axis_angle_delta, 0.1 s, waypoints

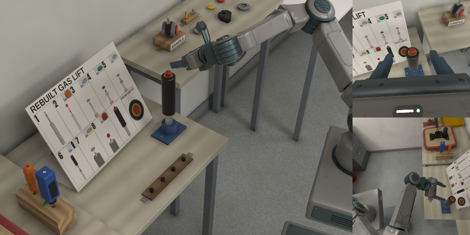R 662 -38 378, 74 -35 -58, -41 -91 2, 78. Camera 167 1239 1355, 28 -69 -67, -93 -38 0

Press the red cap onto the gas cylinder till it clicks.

position: -0.6 0.3 0.7; rotation: 0.71 0.63 0.30 0.3
